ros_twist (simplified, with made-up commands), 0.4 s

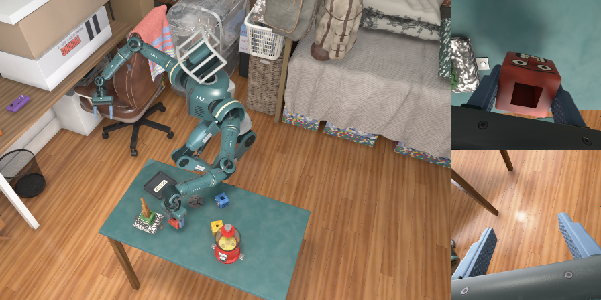R 514 -402 27, 36 56 -74, 84 -54 0, 78. L 547 486 94, 0 0 -100, -28 96 0, 55. Base. Camera 875 1293 1553, -39 -53 -76, -81 59 0

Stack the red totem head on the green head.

right_twist: {linear: {x: 0.000, y: 0.000, z: 0.000}, angular: {x: 0.00, y: 0.00, z: 0.00}}
right_gripper: {position: 0.078}
left_twist: {linear: {x: 0.001, y: -0.005, z: 0.000}, angular: {x: 0.01, y: 0.00, z: -0.73}}
left_gripper: {position: 0.045}
cmd_vel: {linear: {x: 0.000, y: 0.000}, angular: {z: 0.000}}
